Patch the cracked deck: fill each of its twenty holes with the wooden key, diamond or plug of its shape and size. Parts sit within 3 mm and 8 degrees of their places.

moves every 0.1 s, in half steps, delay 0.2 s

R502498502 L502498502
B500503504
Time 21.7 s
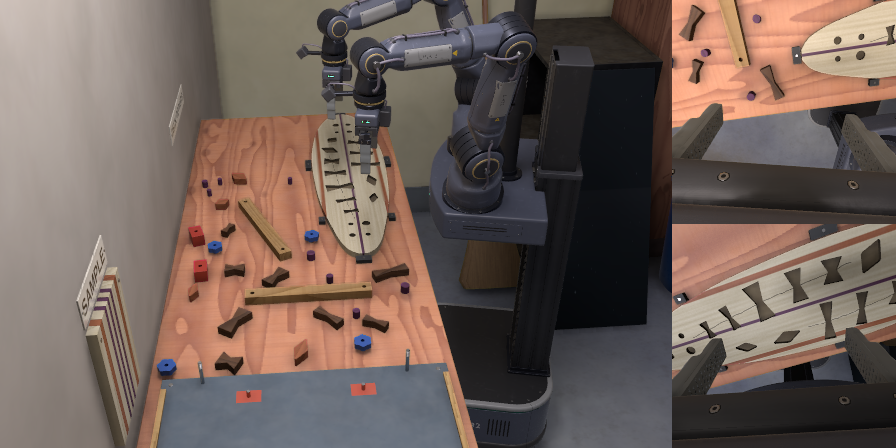C533 R497712721500600500517500599110e567640753 L515695616500600500517500599110e591636637

B500512515
B499525531
B498538546
B497548557
L504500496 B497556568
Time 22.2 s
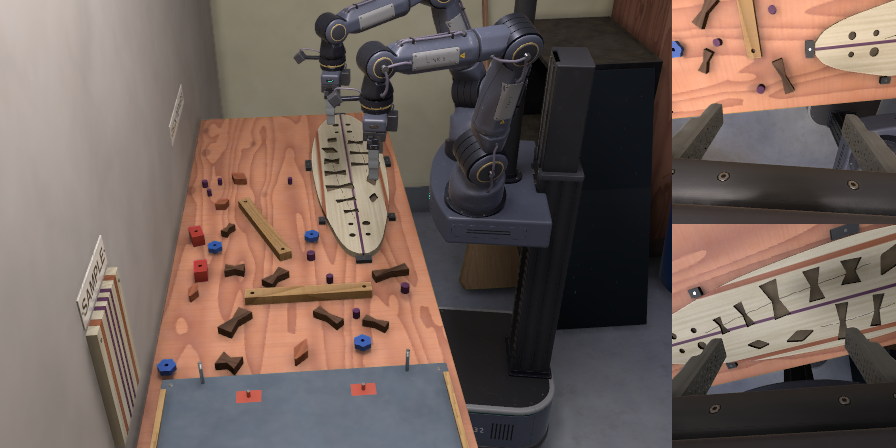C533 R495712704500600500509500600110e562640741 L522695601500600500509500600110e595636627

B496561574
B495561576
B495560574
R504498506 B496558572
B497550562
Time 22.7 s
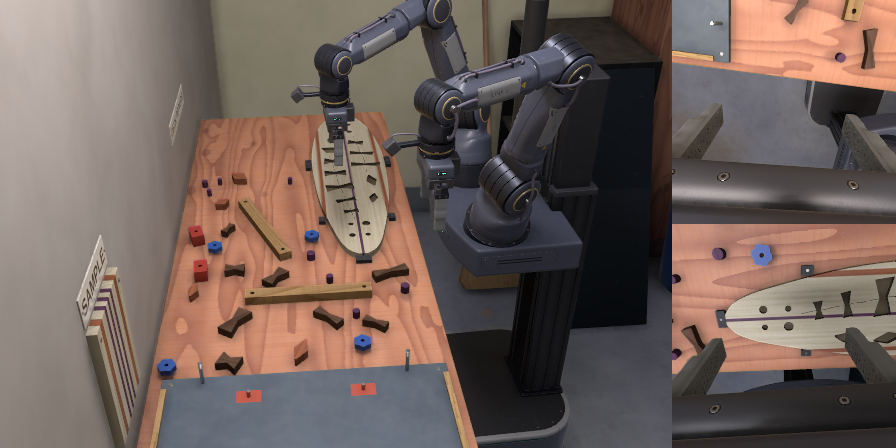C533 R499712645500600500484500599110e555640698 L552695551500600500484500599110e616636597

B498541550
B498530538
B499517521
hold
hold
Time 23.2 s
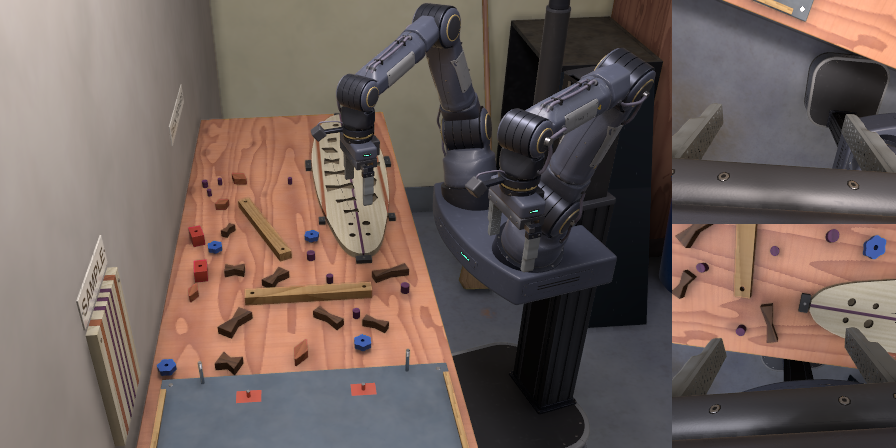C533 R510712608500600501468499595110e556639671 L577695525500600500468500595110e633636581

hold
hold
hold
hold
hold
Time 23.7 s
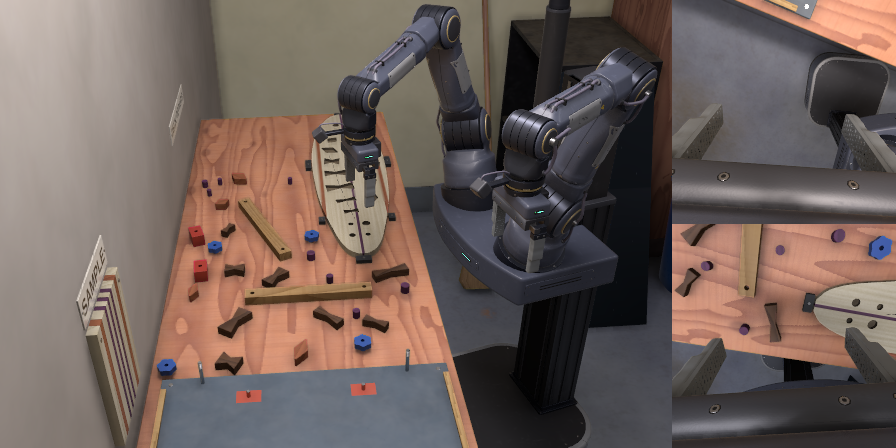C533 R510712609500600500468500595110e556640671 L577695525500600500468500595110e633636580

R504504504500500500460
R508512502500500500460
R516534500500500500460
R526556500
R536580501500498500460
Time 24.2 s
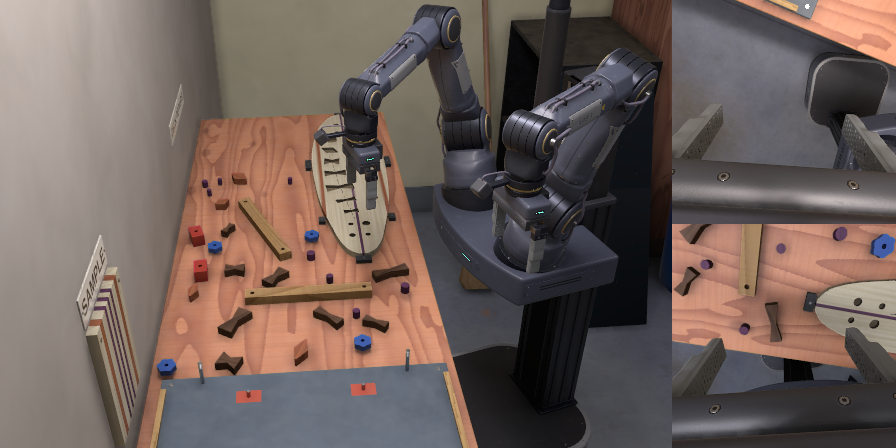C533 R512716609500600500468500595107e556640670 L577695525500600500468500595110e633636580

R542592499500498500460
R546604499498498500460
R544604499498498500470
R542600501
R538594501
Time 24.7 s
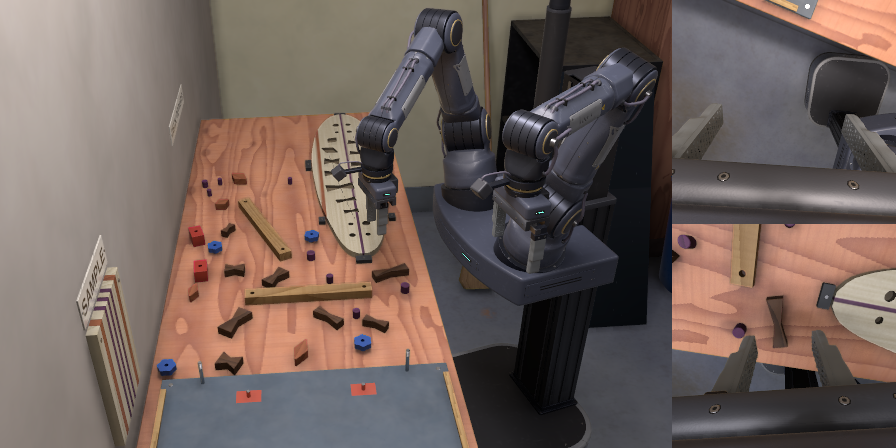C533 R521737608500600500467500594042e557641667 L577695525500600500468500595110e633636580

R530578500
R522562500
R512534502
R504516502
hold
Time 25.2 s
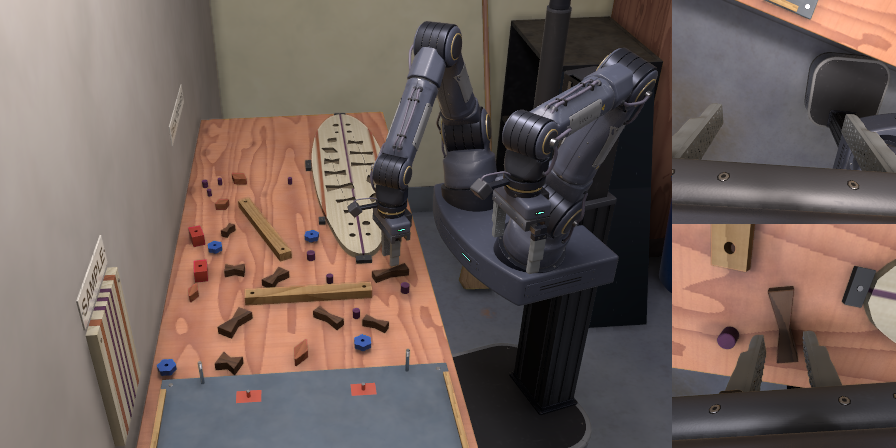C533 R528758607500600500466500594034e555645658 L577695525500600500468500595110e633636580

R500500502
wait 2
R502500502
hold
R502504502
R500512502500500502500
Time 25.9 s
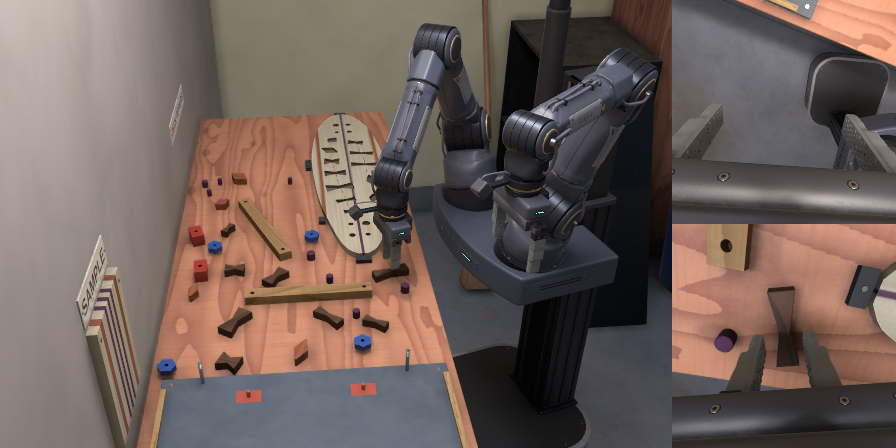C533 R528760607501600500466500594034e555646657 L577695525500600500468500595110e633636580

R500526504
R500534504
R500530504
R502518502
R502506502
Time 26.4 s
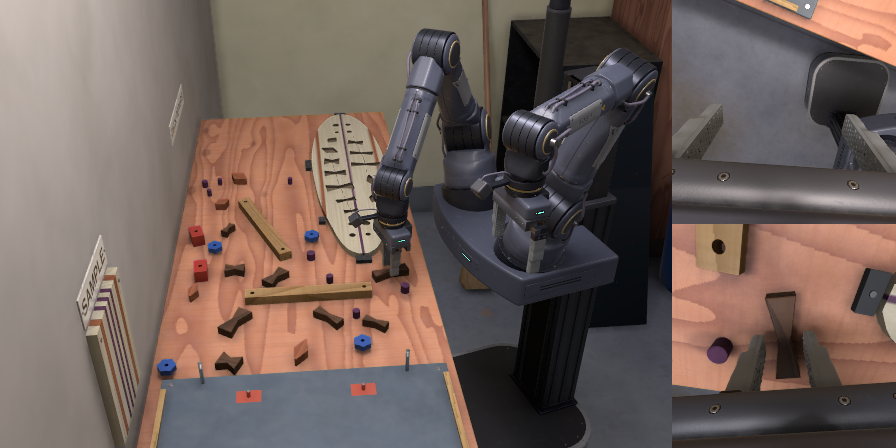C533 R528766608500600500466500594034e553649653 L577695525500600500468500595110e633636580

hold
hold
R500498502500500500466
hold
R502498502
hold
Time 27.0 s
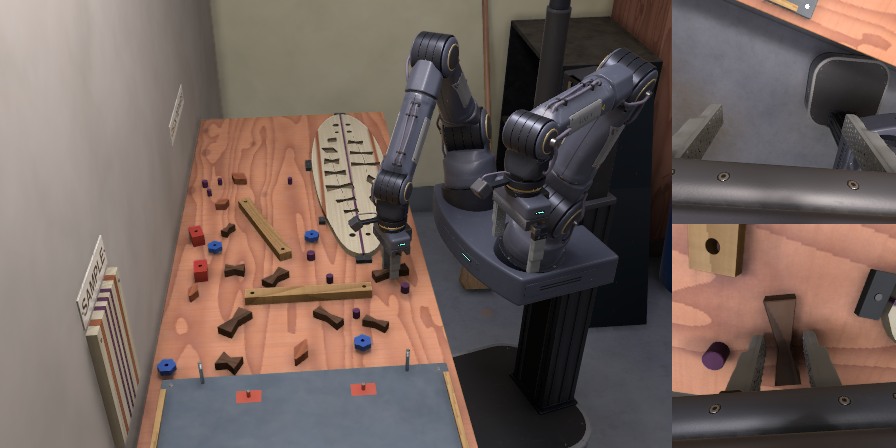C533 R528767607500600500466500594030e553649652 L577695525500600500468500595110e633636580

hold
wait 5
R502498504
hold
hold
hold
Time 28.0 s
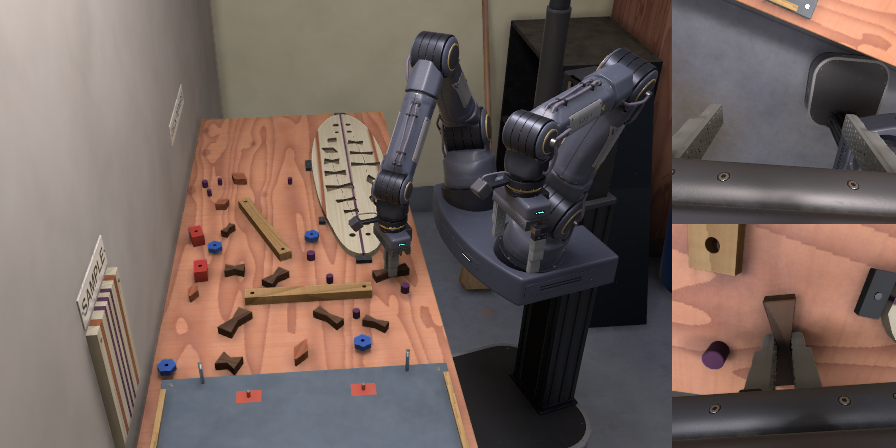C533 R528767608500600500466500594013e553649653 L577695525500600500468500595110e633636580

R502492502
R500486504
R496470512
R490456522
R477446544500504500500
R465450565500506500500
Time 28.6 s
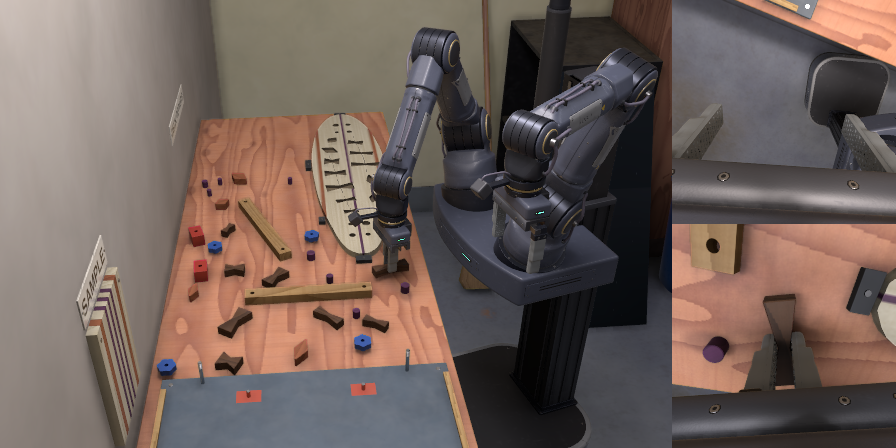C533 R527763609500600500466500594013e554648655 L577695525500600500468500595110e633636580

R457462585500506500500
R452474599500508500500
R456486605500508500500
R458492607500508500500
R462496607502508500500
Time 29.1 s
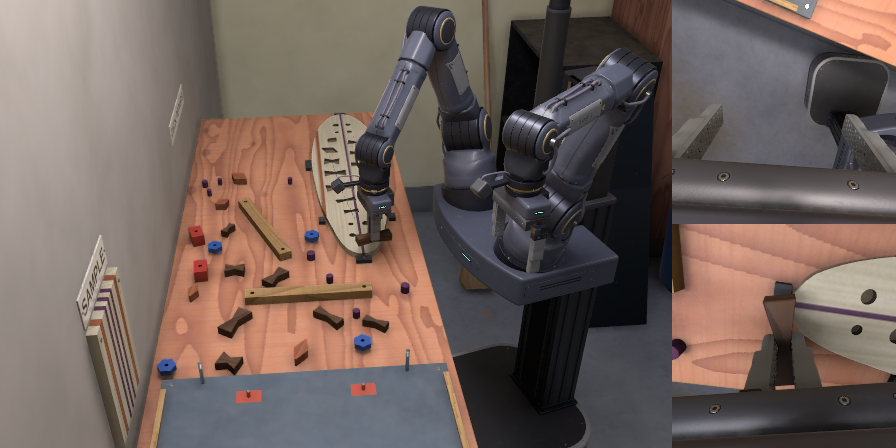C533 R516753631500600500472500596013e552640675 L577695525500600500468500595110e633636580

R466498612502510500500
R472498614500510500500
R476498614500510502500
R482498612502508502500
R486500610502508500500
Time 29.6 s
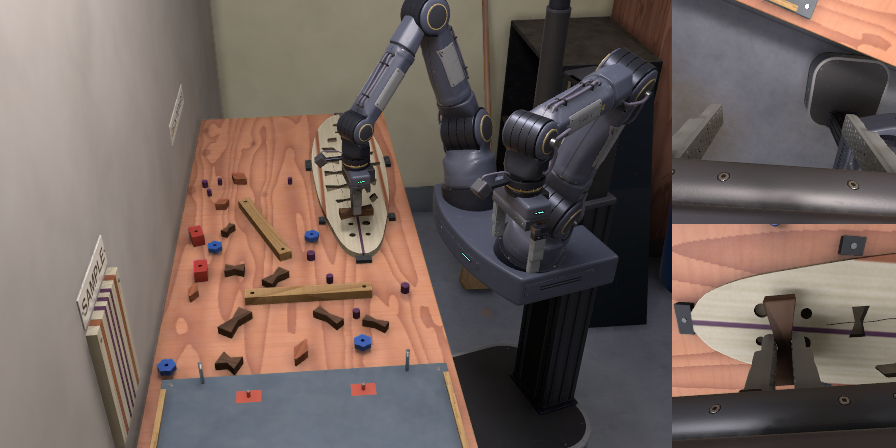C533 R508752659500600500480500598013e552637692 L577695525500600500468500595110e633636580

R492500614500510500500
R496498616500510500500
R504498614502508500500
R508498614502508500500
R512500612500510500500
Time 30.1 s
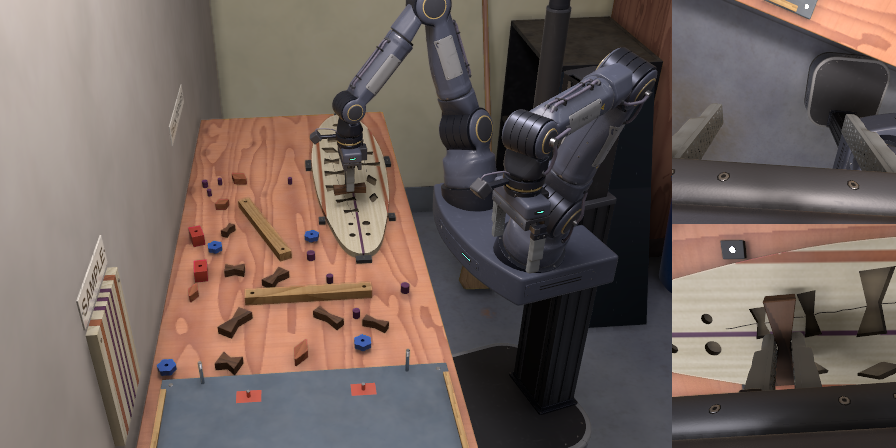C533 R505752688500600500488500599013e556637707 L577695526500600500468500595110e633636580

R516500610500510500500
R522500610502508500500
R526500612502508500500
R530504608502508500500
R534508609502508500500
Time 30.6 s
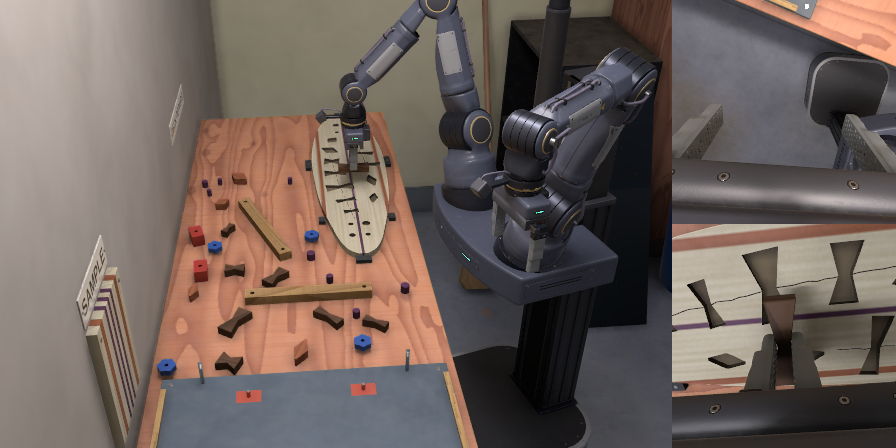C533 R510752717500600500495500600013e564637717 L577695526500600500468500595110e633636580

R533512593500508500500
R529516578500506500500
R521522556502504500500
R514524532
R508520514500502500500
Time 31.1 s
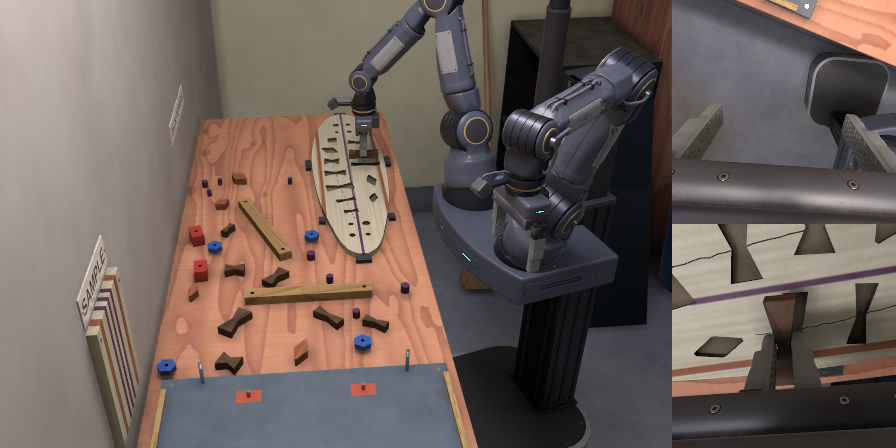C533 R517756738500600500501500600013e565637720 L577695526500600500468500595110e633636580

R502512504
hold
hold
hold
R502500500
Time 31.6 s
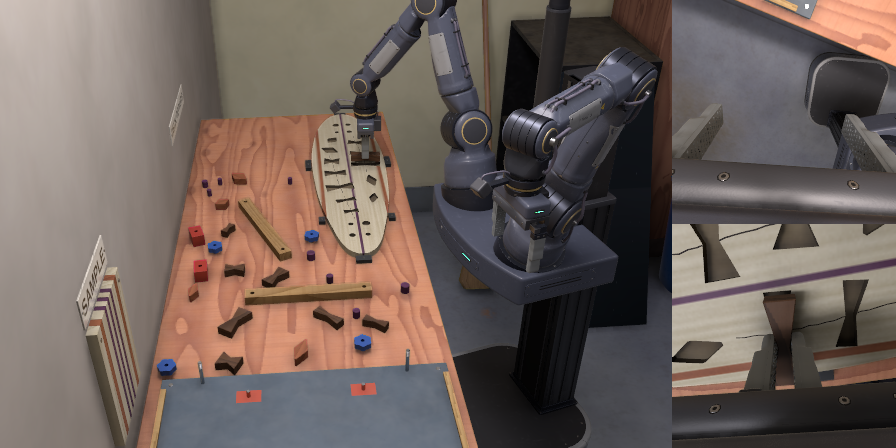C533 R518759741500600500502500600013e560638719 L577695526500600500468500595110e633636580

hold
R502508498
R502516496
R502518498e474504490
R502514500e478504492
R500512500
R502510500
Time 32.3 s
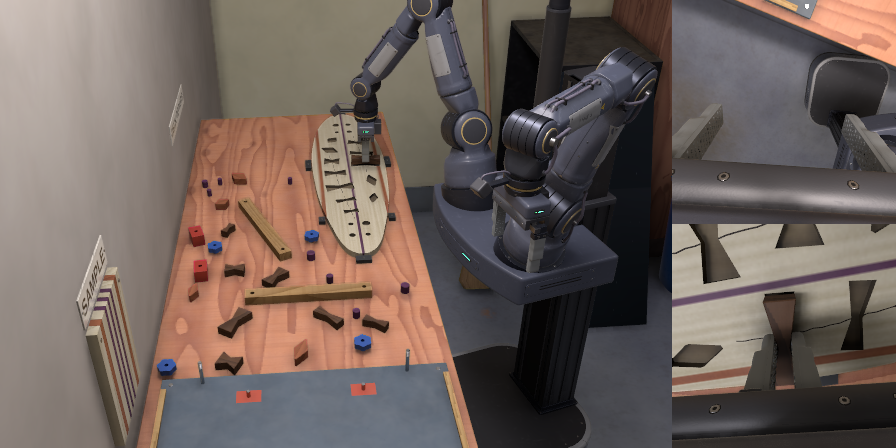C533 R518762740500600500502500600013e556639718 L577695526500600500468500595110e633636580

R502506502
hold
hold
R502508502
R502516502
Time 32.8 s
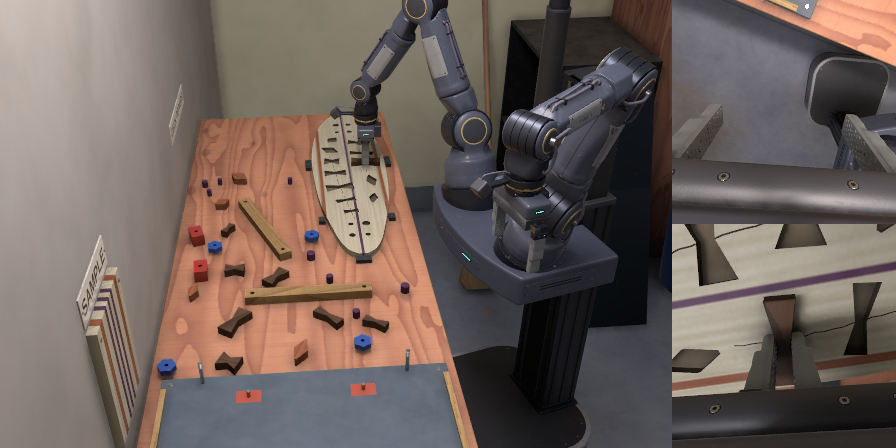C533 R518764740500600500502500600013e554640718 L577695526500600500468500595110e633636580

R502518502
R502516502
hold
hold
R502508502
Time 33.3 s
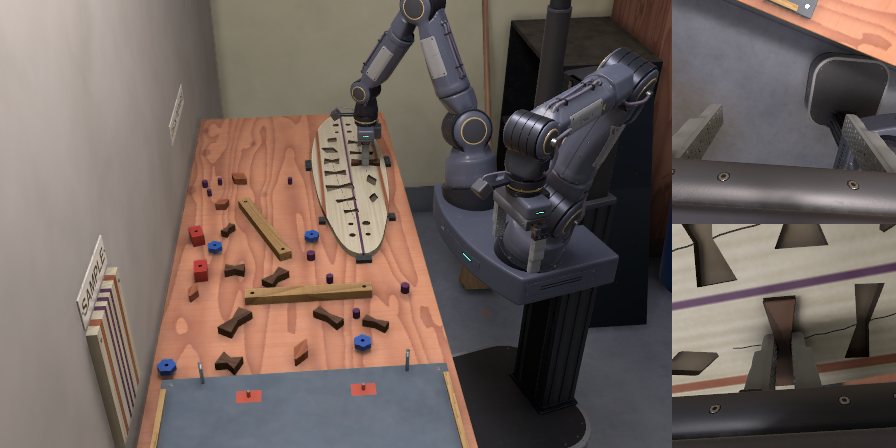C533 R518765740500600500502500600013e552640718 L577695525500600500468500595110e633636580

R502502502500500498510
R502500502500500498508
hold
R502500502502500500500
hold
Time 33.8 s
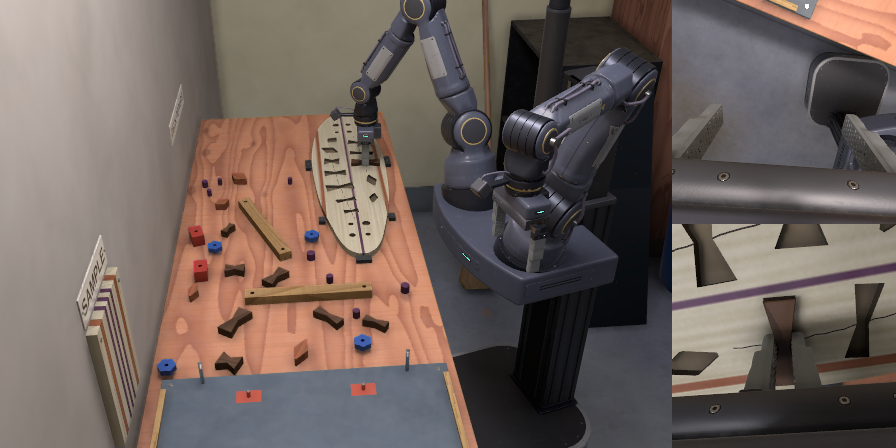C533 R518765740500600500502500600013e553640718 L577695526500600500468500595110e633636580

hold
hold
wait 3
R500500498
hold
hold
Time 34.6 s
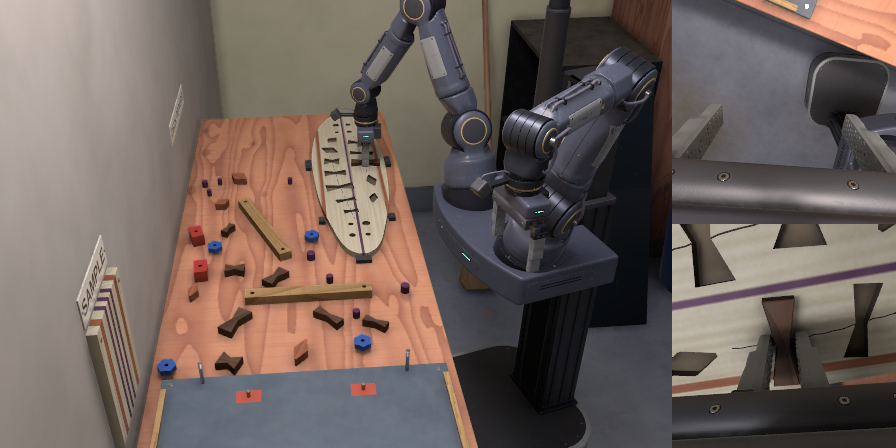C533 R518765740500600501502499600021e553640717 L577695526500600500468500595110e633636580

hold
R502494500
R500488498
R492476496
R480466494500498500507
R458464485
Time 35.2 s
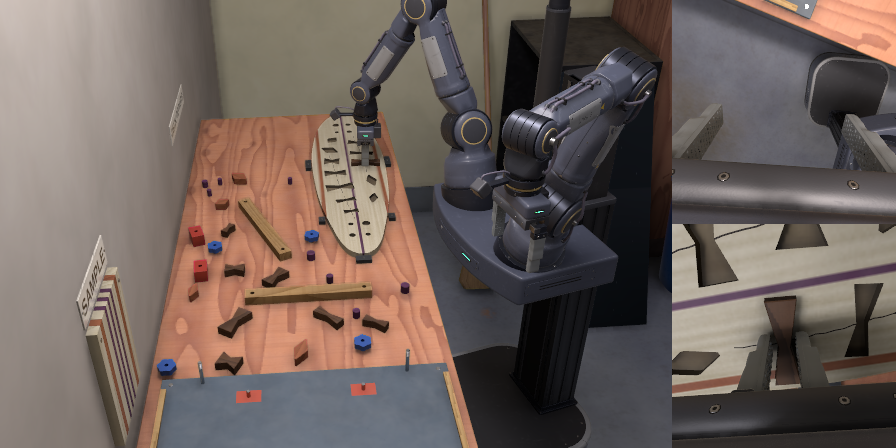C533 R517764740500600501502499600021e555639717 L577695526500600500468500595110e633636580

R436468477500496500500
R414476469498494500500
R401484464498494500500
R397492462500494500500
R397496462500494500500
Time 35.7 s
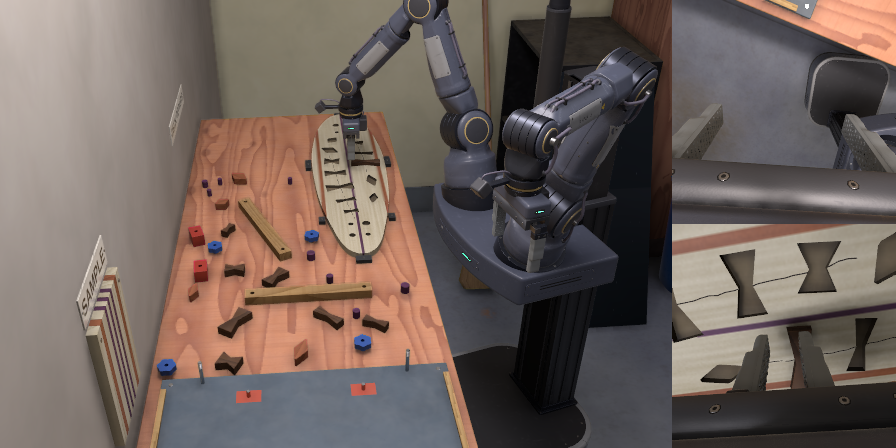C533 R502756734500600500499500600028e549640713 L577695526500600500468500595110e633636580

R399500462500494500500
R401504464500494502500
R408506467498494502500
R418510473498494502500
R438512479
